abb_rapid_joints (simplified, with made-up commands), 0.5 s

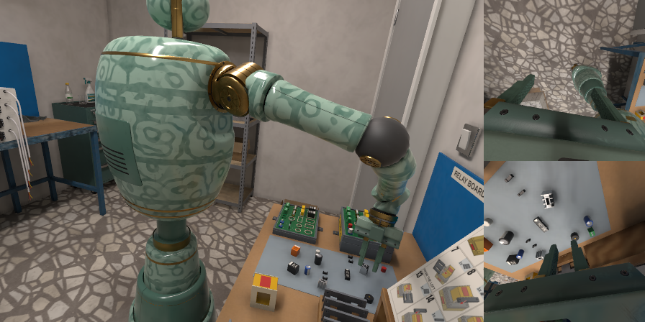R joints 25 80 -59 84 108 -85 25, 246 -562 82, -31 -1 -95, 5 -100 0, 26. L joints 106 80 -82 107 155 -141 84, 365 436 439, 0 -1 -100, 0 -100 1, 110. Torso joints 464. Base. Camera -448 -634 554, 74 59 -32, 64 -77 7
T_ROB_R: MoveAbsJ [25.2,79.7,-59.3,84.0,107.6,-85.0,25.2], v10, fine, tool0;
T_ROB_R: g_MoveTo 25.8;
T_ROB_L: MoveAbsJ [106.4,79.9,-82.2,107.1,154.6,-141.4,84.2], v10, fine, tool0;
T_ROB_L: g_MoveTo 110.0;
Set_torso [463.6];
Set_base [0.0,0.0,0.0];

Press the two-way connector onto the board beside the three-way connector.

T_ROB_R: MoveAbsJ [22.9,74.6,-59.6,68.0,101.7,-82.8,1.2], v200, fine, tool0;
